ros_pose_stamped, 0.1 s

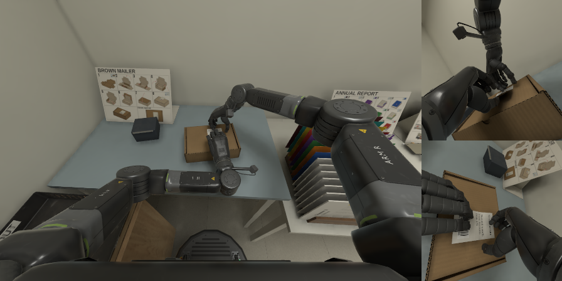R 576 -45 94, -5 -11 -99, 41 90 -12, 52, tips 15 13 124, 21 80 125, 4 80 125, -12 81 122, -27 83 109. L 493 -34 108, 80 16 -58, -56 -11 -82, 20, tips 15 -28 124, 22 -63 125, 4 -64 125, -12 -63 121, -28 -65 109. Base. Head 0 49. Camera 72 -1 585, 66 0 -75, 0 -100 0
right_pose: {position: {x: 0.5760, y: -0.0451, z: 0.0939}, orientation: {x: -0.213, y: -0.975, z: 0.061, w: 0.012}}
right_gripper: {position: 0.0516}
right_thumb: {thumb_x: 0.0153, thumb_y: 0.0133, thumb_z: 0.1241}
right_index: {index_x: 0.0214, index_y: 0.0796, index_z: 0.1253}
right_middle: {middle_x: 0.0037, middle_y: 0.0802, middle_z: 0.1250}
right_ring: {ring_x: -0.0125, ring_y: 0.0814, ring_z: 0.1219}
right_little: {little_x: -0.0272, little_y: 0.0826, little_z: 0.1091}
left_pose: {position: {x: 0.4931, y: -0.0340, z: 0.1075}, orientation: {x: -0.686, y: 0.563, z: -0.293, w: 0.355}}
left_gripper: {position: 0.0200}
left_thumb: {thumb_x: 0.0152, thumb_y: -0.0280, thumb_z: 0.1240}
left_index: {index_x: 0.0216, index_y: -0.0625, index_z: 0.1247}
left_middle: {middle_x: 0.0037, middle_y: -0.0636, middle_z: 0.1249}
left_ring: {ring_x: -0.0119, ring_y: -0.0630, ring_z: 0.1214}
left_little: {little_x: -0.0279, little_y: -0.0653, little_z: 0.1091}
base: {forward: 0.0000, left: 0.0000, turn_left: 0.000}
head: {pan: 0.001, tilt: 0.851}

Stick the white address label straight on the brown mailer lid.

right_pose: {position: {x: 0.5750, y: -0.0460, z: 0.0904}, orientation: {x: -0.213, y: -0.975, z: 0.065, w: 0.013}}
right_gripper: {position: 0.0538}
right_thumb: {thumb_x: 0.0154, thumb_y: 0.0132, thumb_z: 0.1241}
right_index: {index_x: 0.0215, index_y: 0.0825, index_z: 0.1256}
right_middle: {middle_x: 0.0033, middle_y: 0.0816, middle_z: 0.1259}
right_ring: {ring_x: -0.0125, ring_y: 0.0813, ring_z: 0.1219}
right_little: {little_x: -0.0272, little_y: 0.0825, little_z: 0.1091}
left_pose: {position: {x: 0.4902, y: -0.0351, z: 0.1077}, orientation: {x: -0.686, y: 0.563, z: -0.293, w: 0.355}}
left_gripper: {position: 0.0248}
left_thumb: {thumb_x: 0.0152, thumb_y: -0.0244, thumb_z: 0.1240}
left_index: {index_x: 0.0216, index_y: -0.0641, index_z: 0.1257}
left_middle: {middle_x: 0.0038, middle_y: -0.0643, middle_z: 0.1249}
left_ring: {ring_x: -0.0129, ring_y: -0.0649, ring_z: 0.1216}
left_little: {little_x: -0.0281, little_y: -0.0664, little_z: 0.1090}
